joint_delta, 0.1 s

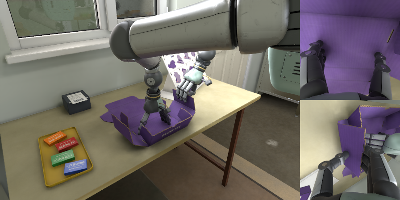R joints 78 53 -103 114 -43 -9 62, 484 -125 106, 17 45 -88, 13 87 47, 7, tips 0 -11 143, 23 14 145, 0 13 146, -23 13 146. L joints 78 12 -109 76 -66 -6 53, 529 50 17, 1 0 -100, 20 98 0, 126, tips 0 76 145, 23 -74 146, 0 -74 147, -23 -74 147. Torso joints 769. Base. Camera 35 621 544, 59 -66 -46, -75 -66 -2

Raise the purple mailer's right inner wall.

R548407496486410474605518t500487504i500504502m500505501r500505501 L494489492487501496498491t500493502i500503502m500501500r500501501 T497 B500500500
